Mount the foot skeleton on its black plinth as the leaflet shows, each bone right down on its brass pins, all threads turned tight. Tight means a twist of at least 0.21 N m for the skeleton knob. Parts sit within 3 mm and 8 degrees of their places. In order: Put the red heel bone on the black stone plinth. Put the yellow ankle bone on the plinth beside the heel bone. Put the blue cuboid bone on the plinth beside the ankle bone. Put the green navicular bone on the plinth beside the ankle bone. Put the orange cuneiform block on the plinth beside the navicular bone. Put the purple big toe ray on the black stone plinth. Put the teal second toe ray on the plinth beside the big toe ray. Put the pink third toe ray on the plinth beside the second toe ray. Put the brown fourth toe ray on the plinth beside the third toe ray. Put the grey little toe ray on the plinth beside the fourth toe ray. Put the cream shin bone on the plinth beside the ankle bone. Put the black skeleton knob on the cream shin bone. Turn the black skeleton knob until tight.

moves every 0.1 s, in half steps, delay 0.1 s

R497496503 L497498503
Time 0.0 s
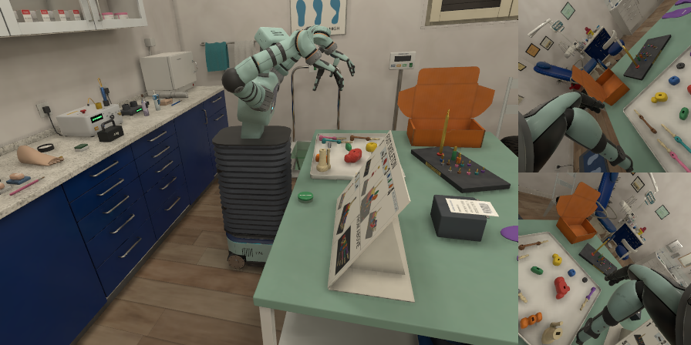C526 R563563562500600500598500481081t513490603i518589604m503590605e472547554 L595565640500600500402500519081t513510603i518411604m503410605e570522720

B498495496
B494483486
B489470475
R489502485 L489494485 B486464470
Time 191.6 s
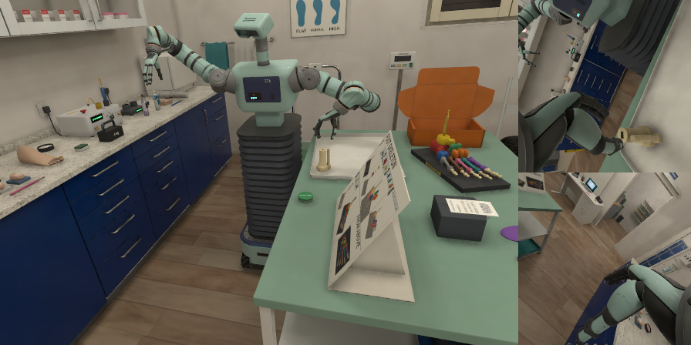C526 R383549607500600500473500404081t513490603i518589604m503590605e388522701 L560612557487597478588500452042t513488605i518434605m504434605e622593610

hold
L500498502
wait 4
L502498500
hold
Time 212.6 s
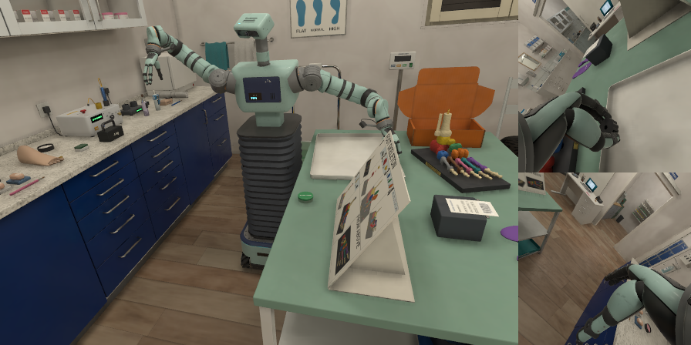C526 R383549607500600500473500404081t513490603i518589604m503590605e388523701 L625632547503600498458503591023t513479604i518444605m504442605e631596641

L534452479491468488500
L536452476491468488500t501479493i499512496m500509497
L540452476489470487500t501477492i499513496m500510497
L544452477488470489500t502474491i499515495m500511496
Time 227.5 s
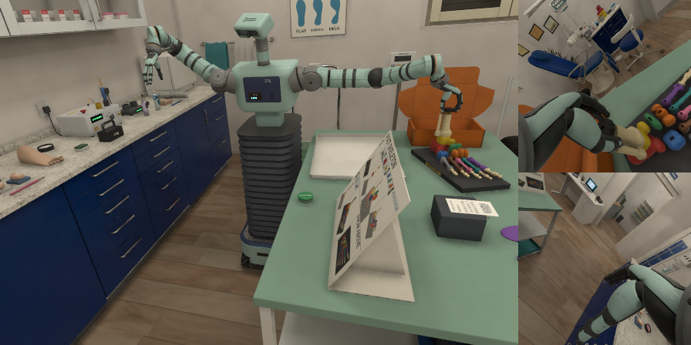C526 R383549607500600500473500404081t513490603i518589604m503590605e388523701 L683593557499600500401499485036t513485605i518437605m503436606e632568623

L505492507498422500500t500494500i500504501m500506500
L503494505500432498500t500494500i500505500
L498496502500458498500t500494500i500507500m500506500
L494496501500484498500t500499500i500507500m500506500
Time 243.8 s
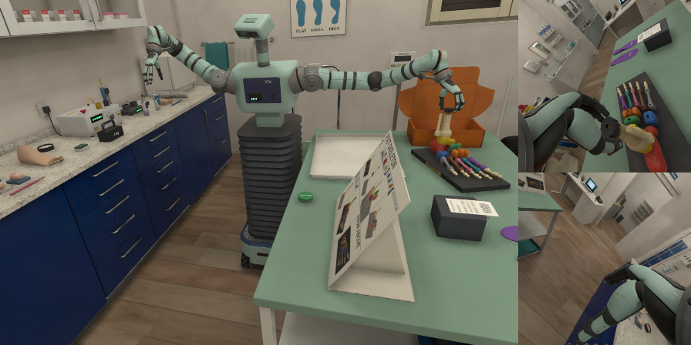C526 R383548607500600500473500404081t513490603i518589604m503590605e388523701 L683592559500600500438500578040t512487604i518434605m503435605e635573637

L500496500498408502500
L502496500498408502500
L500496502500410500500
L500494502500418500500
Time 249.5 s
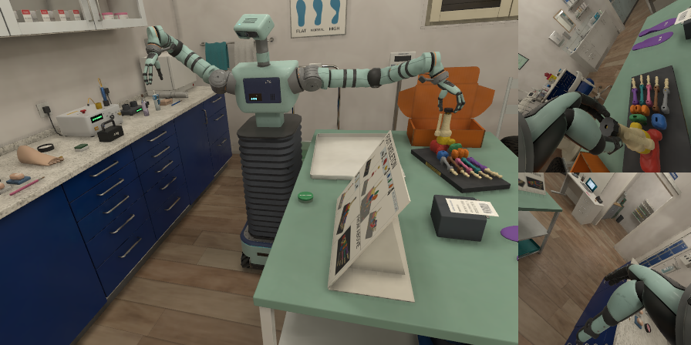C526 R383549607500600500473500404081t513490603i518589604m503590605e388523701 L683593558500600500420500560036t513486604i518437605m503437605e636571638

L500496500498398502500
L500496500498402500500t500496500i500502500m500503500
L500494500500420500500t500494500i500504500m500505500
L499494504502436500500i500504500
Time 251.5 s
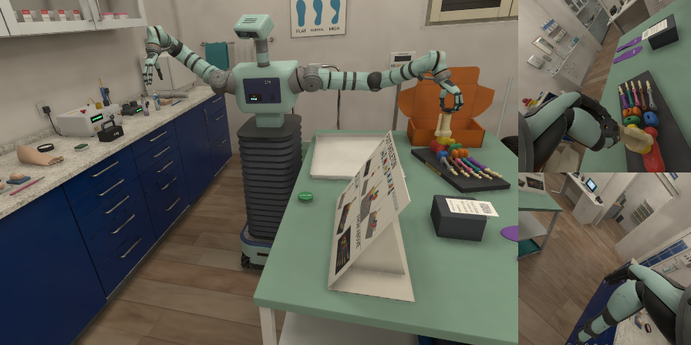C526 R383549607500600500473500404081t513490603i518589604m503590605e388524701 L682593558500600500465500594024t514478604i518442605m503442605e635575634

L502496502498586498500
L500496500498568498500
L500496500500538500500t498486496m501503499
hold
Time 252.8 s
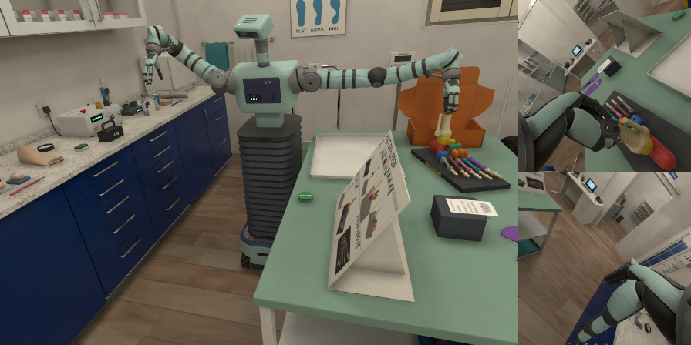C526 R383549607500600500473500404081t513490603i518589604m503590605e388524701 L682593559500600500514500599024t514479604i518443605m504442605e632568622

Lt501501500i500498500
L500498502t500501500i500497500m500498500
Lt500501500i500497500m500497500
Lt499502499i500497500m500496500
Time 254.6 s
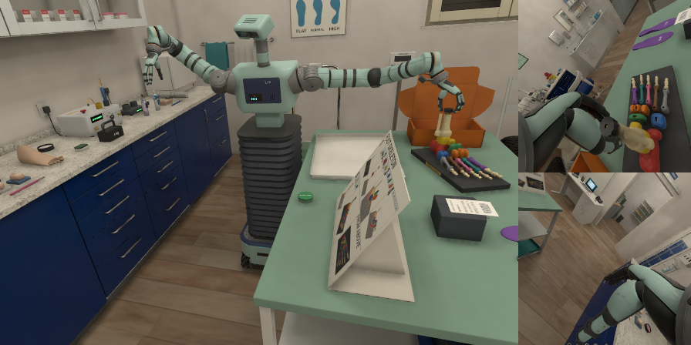C526 R383549607500600500473500404081t513490603i518589604m503590605e388524701 L683593558500600500420500560036t513485604i517436605m504437605e636571638

L500496500500400500500
L500496500500402500500t500498500i500503500m500503500
L500496502498414500500t500495500i500505500m500505500
L501492506500430500500m500505500
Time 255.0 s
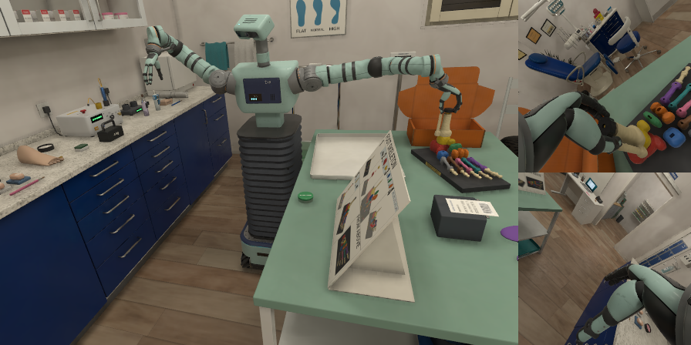C526 R383549607500600500473500404081t513490603i518589604m503590605e388524701 L683594558500600500402500482032t513483604i517439605m504439605e631553623

L501488504498456500500i500505500m499500500
L502484502497482497500t500497501i501500500m500499500
Li500498500
L499496506502502500500t500496500
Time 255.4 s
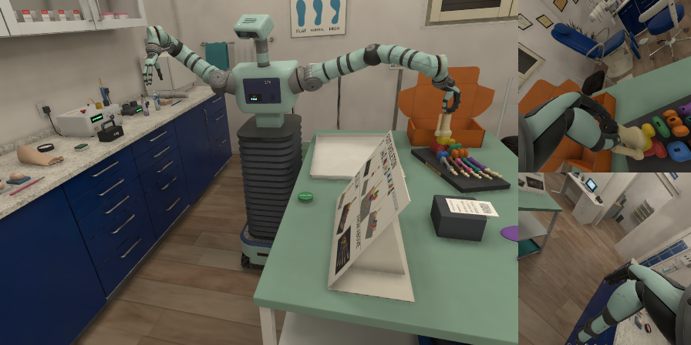C526 R383549607500600500473500404081t513490603i518589604m503590605e388523701 L683593558500600499407500463028t513480605i518440606m503439606e623542614

L499500506502524500500t500494500e541554544
L498500502500550500500t500495499i500503500m500502500
L502496502498570500500t500492498i500508499m500504499
L501496504498588500500t501487496i500511498m500507498
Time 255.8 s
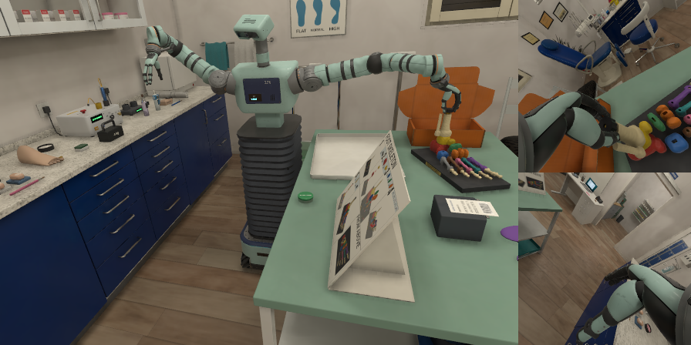C526 R383548607500600500473500404081t513490603i518589604m503590605e388524701 L683593557499600500401499488026t513477605i518440606m503438606e630552623

L499496506498598498500t500485496
L499496506498602498500t499484495i500508498m500506498
L501494506500602498500
L501496506500602498500t498485495
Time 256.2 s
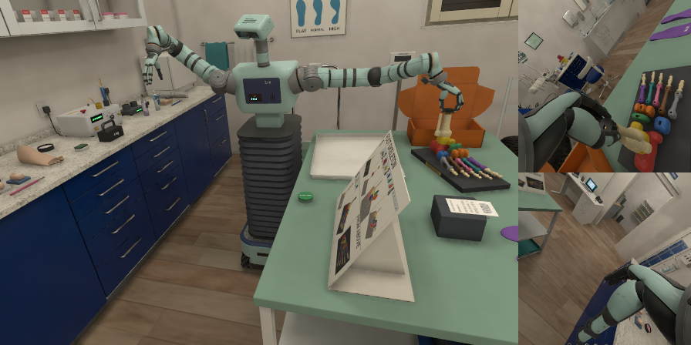C526 R383549607500600500473500404081t513490603i518589604m503590605e388524701 L682593558500600500418500558023t515477605i518443605m503441605e635570636

L503496505498602500500
L503496505498602500500t497485495
L503494503498594500500
L504496501500582500500t495485495
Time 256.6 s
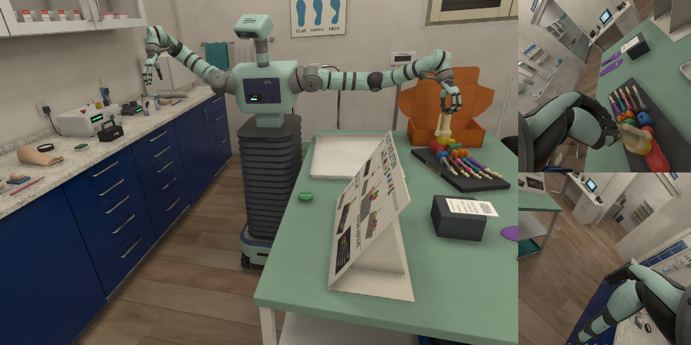C526 R382549607500600500473500404081t513490603i518589604m503590605e388524701 L682593559500600500481500598022t516477604i518443605m503441605e635575633

L504496501498556498500
L502494500498524498500
hold
Lt493485495m501503499
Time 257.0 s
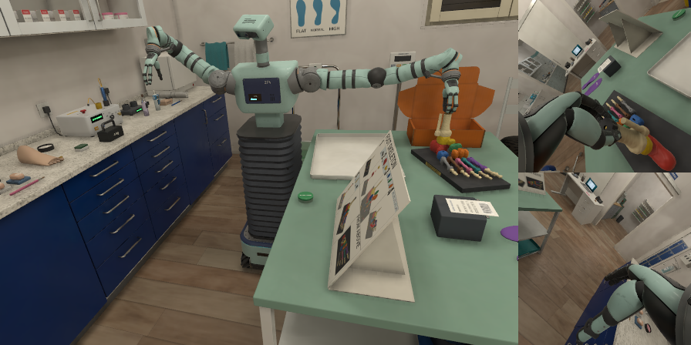C526 R382549607500600500473500404081t513490603i518589604m503590605e388524701 L682593559500600500514500599022t517477604i518444605m503442605e632568623

L502498502
hold
hold
hold
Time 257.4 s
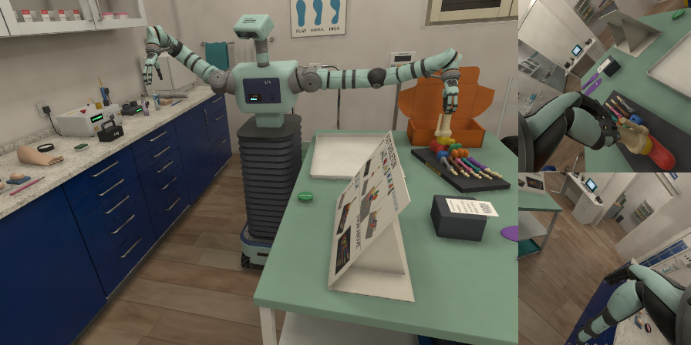C526 R382549607500600500473500404081t513490603i518589604m503590605e388524701 L682593559501600500514500599022t515477604i518444605m504441605e632569623

hold
Lt497492498i499503499m500503499
L504494499t500499500i500501500m500501500
Lt500501500i500499500m500499500
Lt499501500i500499500m500498500
Lt498501500i500498500m500497500
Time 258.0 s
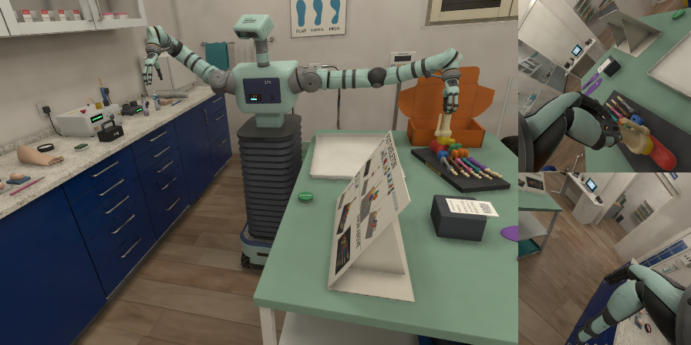C526 R383549607500600500473500404081t513490603i518589604m503590605e388524701 L682593559501600500514500599025t517480605i519443605m503441605e632568622

L500496502t499501500i500497500m500496500
Lt498504499i500496500
Lt497505499m500499500
Li499497500
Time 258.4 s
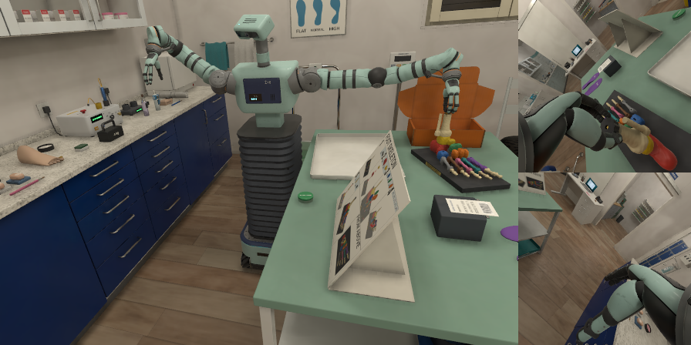C526 R383549607500600500473500404081t513490603i518589604m503590605e388524701 L683593558501600500514500599031t516482605i519439605m503437605e632568622

Lt498501500
hold
hold
L500496502500486500500
L500496502500458502500
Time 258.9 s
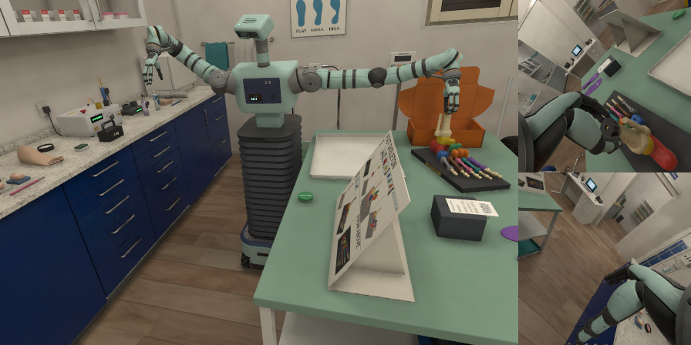C526 R383549607500600500473500404081t513490603i518589604m503590605e388524701 L683593558501600499514500599036t513485604i518437605m503437605e632568622

L500496502500432500500
L499496504498412500500
L498496502498402500500
L498494500498400502500
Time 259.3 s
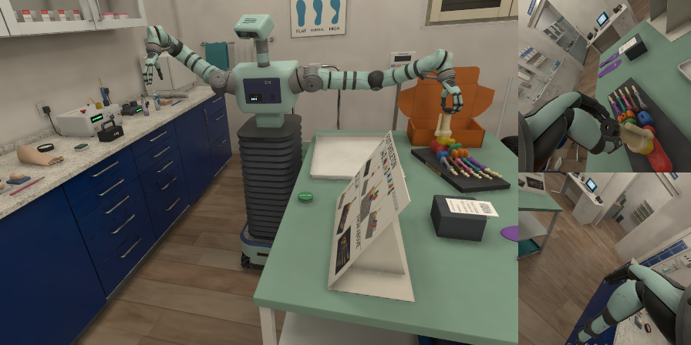C526 R383548607500600500473500404081t513490603i518589604m503590605e388524701 L683593558501600500467500594036t513485604i518436605m503437605e635574635

L498494500498400502500
L498496500498400502500
L500496500498398500500
L500496500500398500500
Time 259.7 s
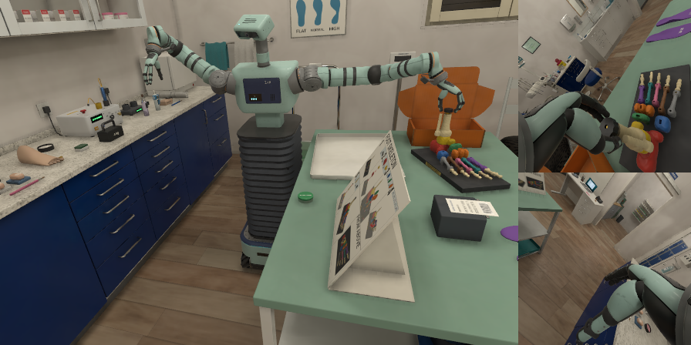C526 R383549607500600500473500404081t513490603i518589604m503590605e388524701 L683593558500600499407500536036t513485604i518436605m503437605e635563634

L500496500500406502500t500495500i500505500m500504500
L500496502500418500500
L501490504500438500500i500505500m500504500
L501486504498468498500t500496500i500499500m500499500
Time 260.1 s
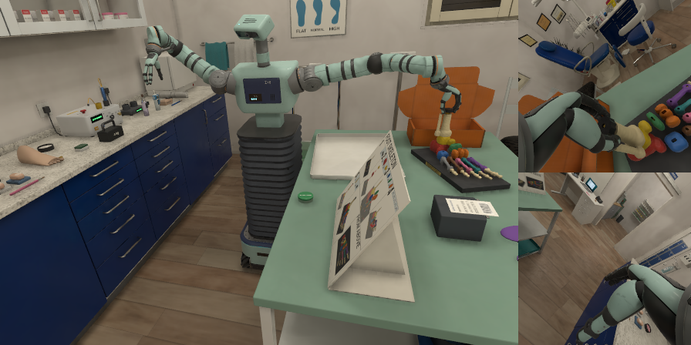C526 R383549607500600500473500404081t513490603i518589604m503590605e388524701 L683594558499600500403500476030t513482604i518440605m503439605e629549621

Lt500499500i500499500
Lt500496499i500503499m500502499
L501498506502516502500t501491498i500508498m500505499e528532531
L497500503502544502500t501489497i500509498m500506499e556582568
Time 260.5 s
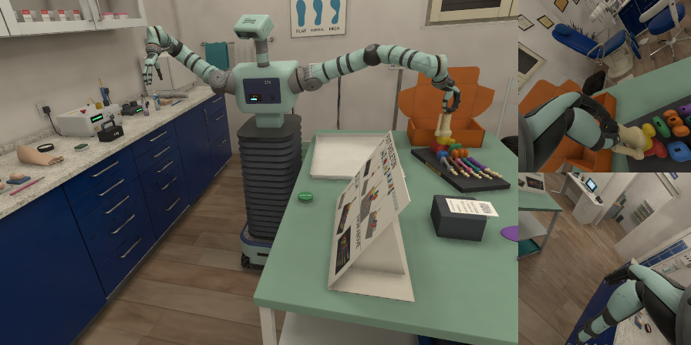C526 R383549607500600500473500404081t513490603i518589604m503590605e388524701 L683593558501600499407500463027t513479604i518440605m503439605e623542614

L496500499500570500500t500487496i500508498
L501496504496586499500t500490497i499511498m500507498
L499496504498598500500t500488497
L499496504498602498500t499488497i499508498
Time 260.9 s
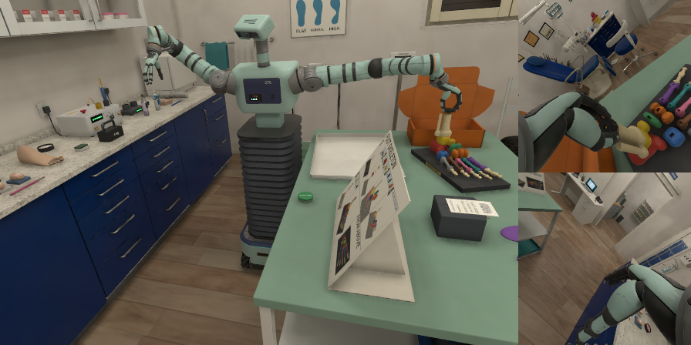C526 R383548607500600500473500404081t513490603i518589604m503590605e388524701 L683593558499600500402499519023t514478604i518443605m503441605e635565633

L499496506498602498500
L499496506500602500500
L501496504500602500500
L501496504498602500500
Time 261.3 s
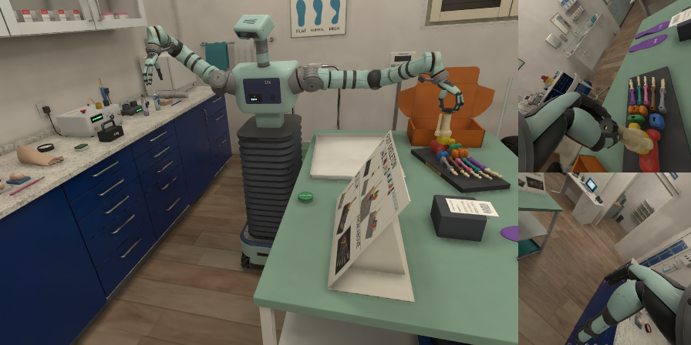C526 R383549607500600500473500404081t513490603i518589604m503590605e388524701 L682593558500600500436500576023t514478604i517443605m503442605e635574637

L501496504498596500500m501503499
L502496502498584498500
L502496502498562498500
L502496502498530500500t497487497i500506499
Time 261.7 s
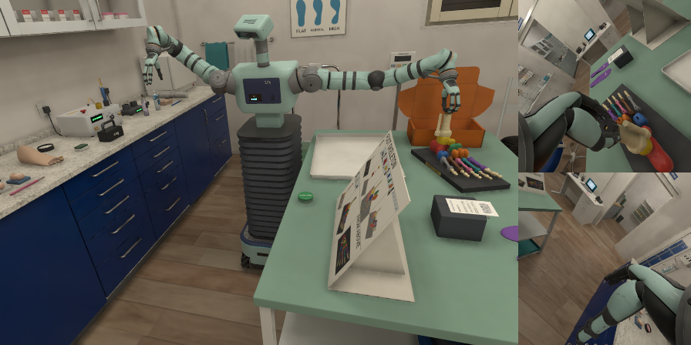C526 R383549607500600500473500404081t513490603i518589604m503590605e388524701 L682593559500600500501500600023t515479604i518444605m503442604e633571627

L502496500500508500500
hold
Lt496486496
hold
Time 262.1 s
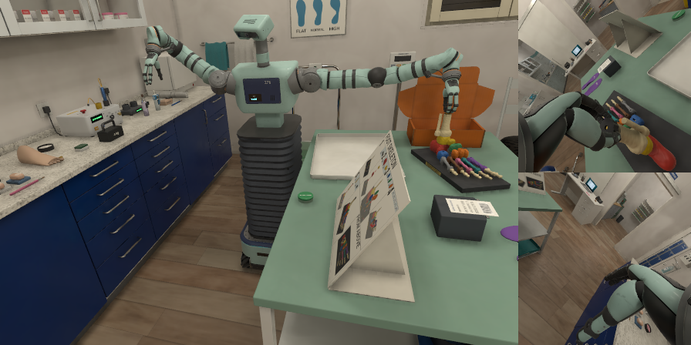C526 R383549607500600500473500404081t513490603i518589604m503590605e388524701 L682593559500600500514500599023t515479604i518443605m503442604e632568622

hold
L500498500
hold
Lt497491498i500504499m500502500
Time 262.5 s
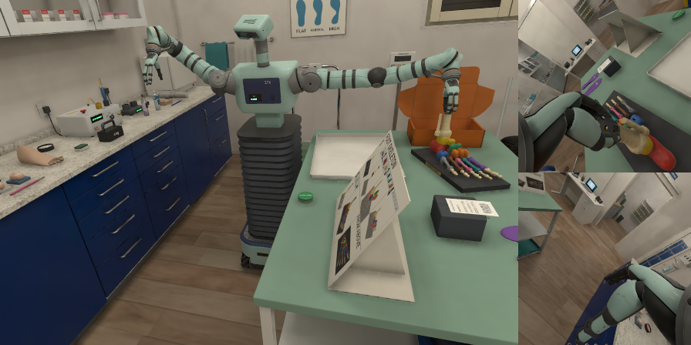C526 R383549607500600500473500404081t513490603i518589604m503590605e388524701 L682593559500600500514500599023t514479604i518444605m503442605e632568622

L502496500t500498500i500501500m500501500
Lt501501500i500499500m500499500
Lt500501500i500498500m500499500
Lt500501500i500498500m500498500
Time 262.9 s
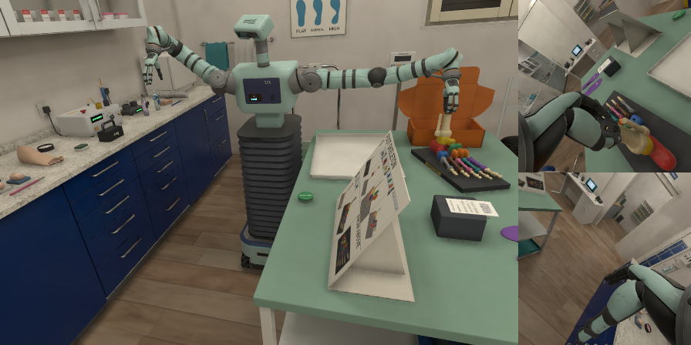C526 R383549607500600500473500404081t513490603i518589604m503590605e388524701 L682593559500600500514500599026t515480605i518443605m503441605e632568622

Lt499502500i500497500m500497500
Lt499503500i500496500m500497500
Li500497500
hold
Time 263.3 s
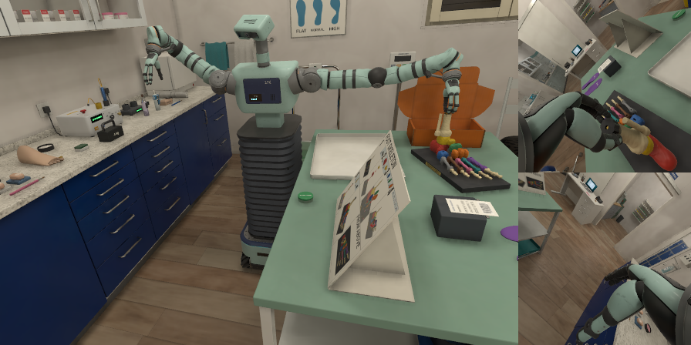C526 R383549607500600500473500404081t513490603i518589604m503590605e388524701 L683593558500600500514500599032t515483605i518439605m503438605e632568622

Lt499501500i500499500
Li499499500m500499500
Lt499501500
L500498502500492500500t499501500
L500498502500464500500
L499496504500436500500t499500500
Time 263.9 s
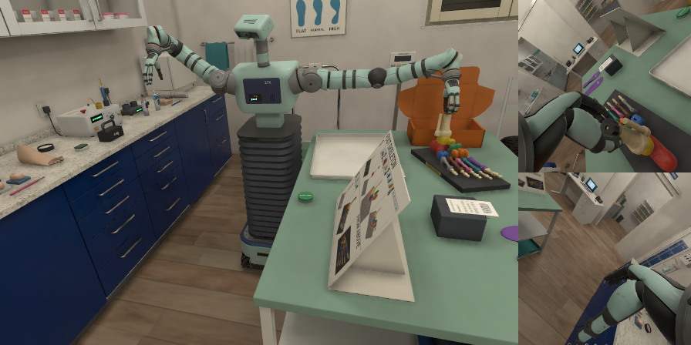C526 R383549607500600500473500404081t513490603i518589604m503590605e388524701 L683593558500600500502500600035t513485605i518437605m503437605e633571626

L499494504498416500500
L500496502498404500500
L498496502498400502500
L498496500498400502500
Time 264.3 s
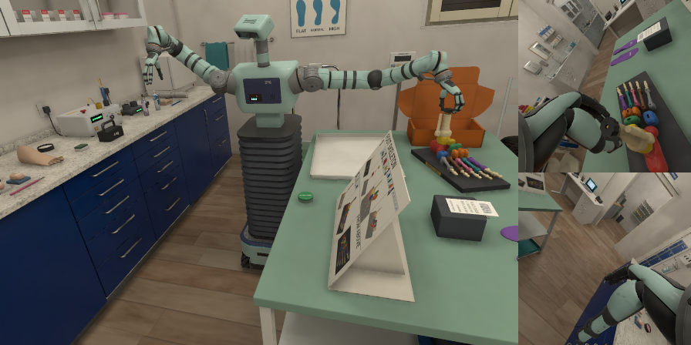C526 R383548607500600500473500404081t513490603i518589604m503590605e388524701 L683593558501600500445500583035t513485605i517437605m503437605e635573637

L498496498498400502500
L500496500498398502500
L500496500500398500500
L500496500500402500500t500495500i500504500m500503500
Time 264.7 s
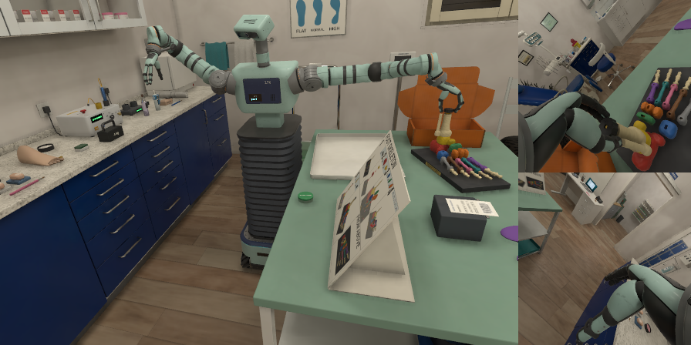C526 R383549607500600500473500404081t513490603i518589604m503590605e388524701 L683593558500600499402500521035t513485605i517437605m503437605e635564634

L498496502500414500500t500494500i500505500m500505500
L501492504500434500500i500505500
L503486505498464500500t500495500i500499500m500499500
Lt500499500i500501500m501500500
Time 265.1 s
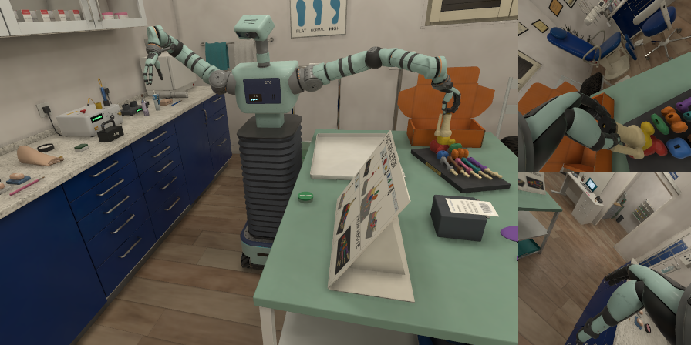C526 R383549607500600500473500404081t513490603i518589604m503590605e388524701 L683593558500600499407500463027t513480605i518441605m503440605e624543615

Lt500493498i500504499m500502499
L499498506500510500500t500488497i500509498m500505499
L497500503502538500500t501485496i500510498m500505499e549570556
L498500502500564500500t500486496
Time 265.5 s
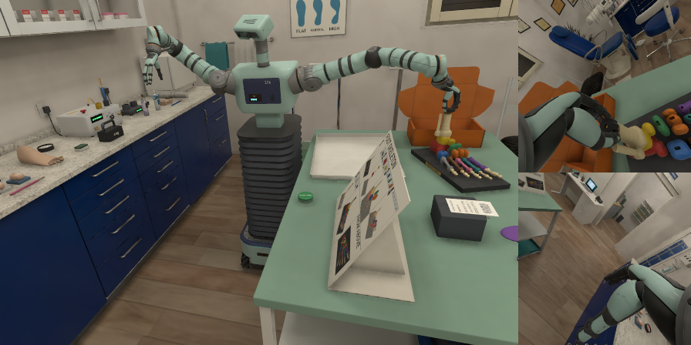C526 R383548607500600500473500404081t513490603i518589604m503590605e388524701 L683593558500600500405500470024t514477604i518441605m503440605e626545617

L499496504498584500500i499511497m500506498
L499496504498596500500t499487496i499509497
L499496504498600498500
L499496504498602498500i499508498m501504499
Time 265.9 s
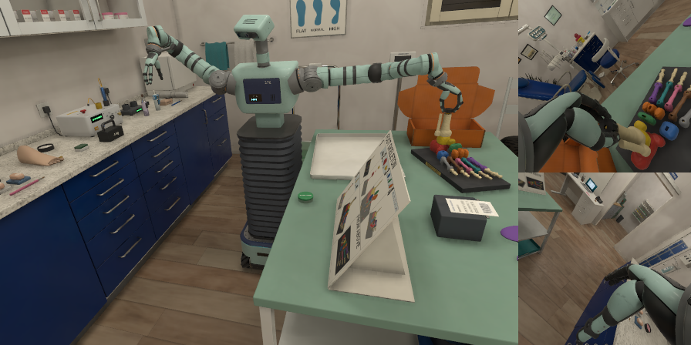C526 R383548607500600500473500404081t513490603i518589604m503590605e388524701 L683593558500600500409500542023t514478604i518443605m503441604e635568635

L499496506500604500500
L501496506500604500500
L501496504498602500500
L502496502498598500500
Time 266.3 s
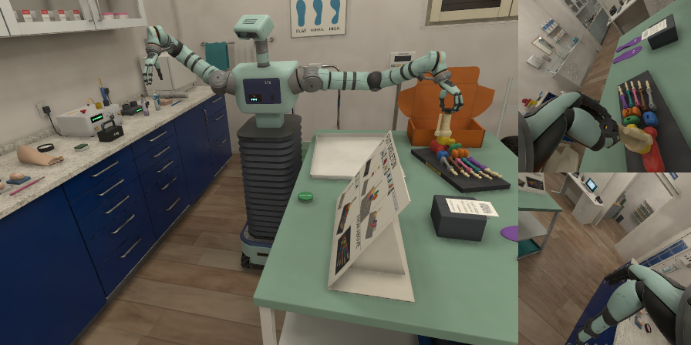C526 R383549607500600500473500404081t513490603i518589604m503590605e388524701 L682593558500600500457500590023t514478604i518443605m503441605e635575636

L502496502498588500500
L502496502498568498500
L502494500498536498500
hold
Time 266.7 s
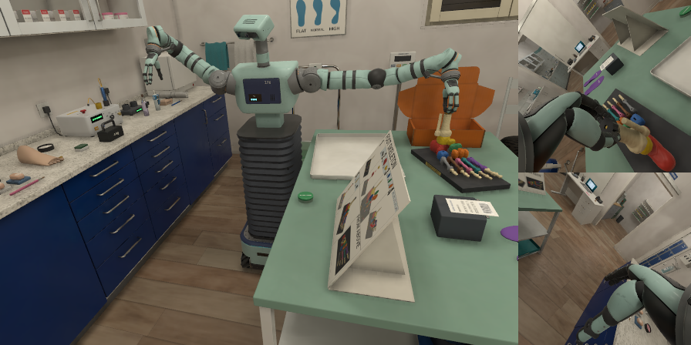C526 R383549607500600500473500404081t513490603i518589604m503590605e388524701 L682593559500600499512501599024t515479604i518443605m503442605e633570624

Lt497485496
hold
L500496502
hold
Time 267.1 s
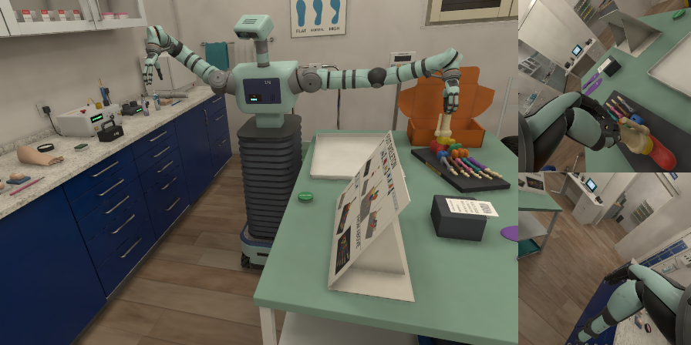C526 R383549607500600500473500404081t513490603i518589604m503590605e388524701 L682593559500600500514500599024t515479604i518443605m503442605e632568622

hold
Lt496485496
L502496500t497489497i500506498m500503499
Lt499496499i500502500m500501500
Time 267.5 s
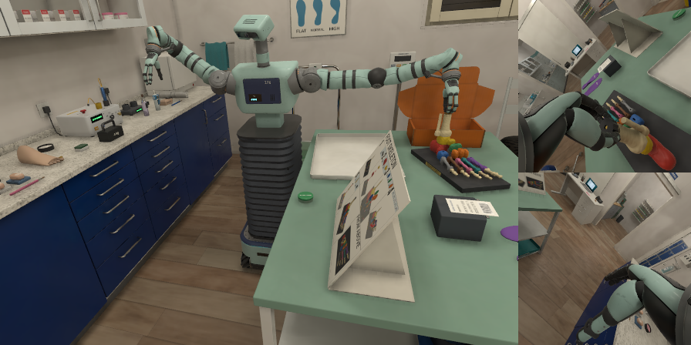C526 R383549607500600500473500404081t513490603i518589604m503590605e388524701 L682593559500600500514500599024t514479604i518443605m503442605e632568623

Lt501500500i500499500m500499500
Lt500501500i500499500
Lt500501500i500498500m500498500
Lt499502500i499498500m500497500
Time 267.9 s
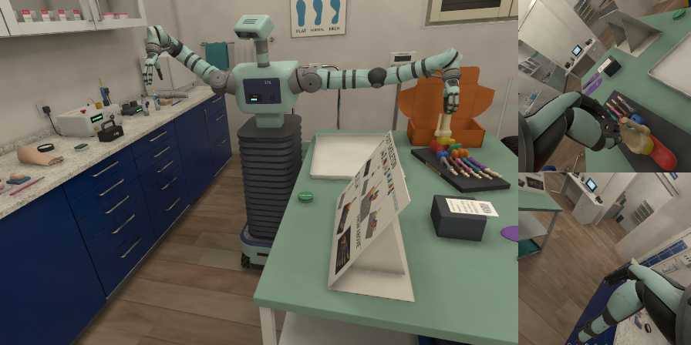C526 R383549607500600500473500404081t513490603i518589604m503590605e388524701 L683593559501600499514501599027t515481605i518441605m503441605e632568622

Lt499503500i499496500m500496500
Lt499503500i500497500m500498500
hold
L498496502t499502500
